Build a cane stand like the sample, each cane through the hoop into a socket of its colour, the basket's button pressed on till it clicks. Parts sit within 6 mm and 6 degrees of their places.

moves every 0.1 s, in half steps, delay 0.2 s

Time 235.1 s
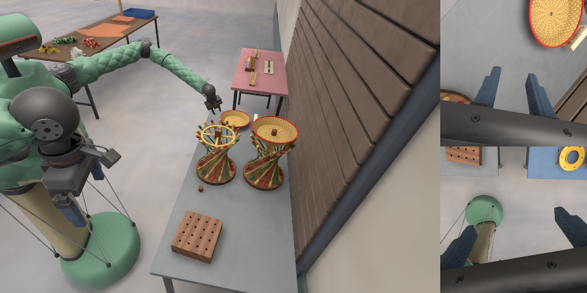C541 R434607326500600500508500400110e320572273 L507721597529590533585460535037e383628630

L519574574497486489500
L523576571497484489500
L524578570498484487500e530540478
L526578566498486487500
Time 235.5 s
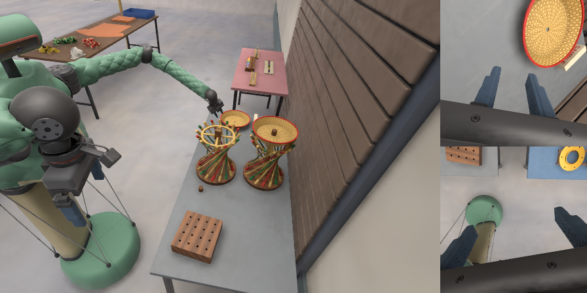C541 R434607326500600500508500400110e320573273 L512738614532588534577455545037e384636630

L527580563497486489500
L527578555497486489500
L527570547497488489500
L523558537499490490500
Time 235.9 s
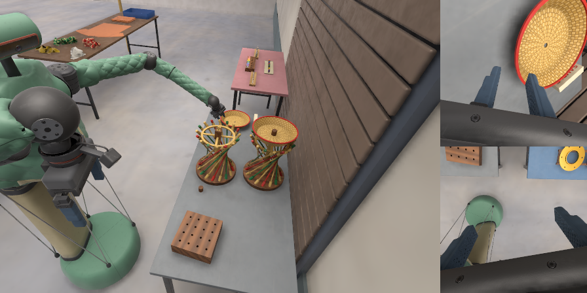C541 R434607326500600500508500400110e320572273 L518756628535587536567450555037e388645626

L516542525499492493500
L509522512
L503510504499498497500
hold
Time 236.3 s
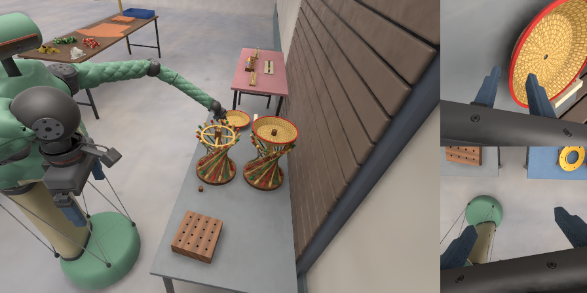C541 R434607327500600500508500400110e320572273 L523768636537585537561448560037e393655621

hold
hold
hold
L500496500
L501496498
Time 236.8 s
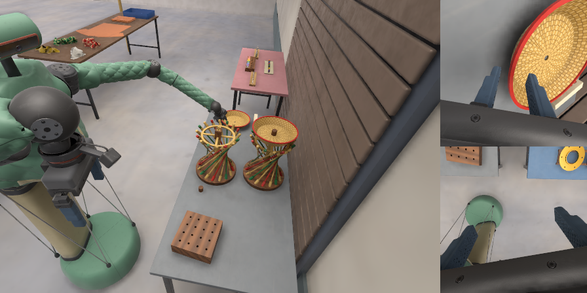C541 R434607326500600500508500400110e320572273 L524769636537585537560447560037e394656620

hold
hold
hold
L502512508
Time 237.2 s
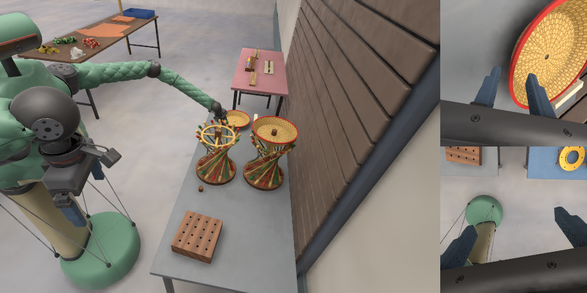C541 R434607326500600500508500400110e320572273 L524769636537585537560447560037e394656620

L509530516
L513540518499502502500
L516540518
L512532516
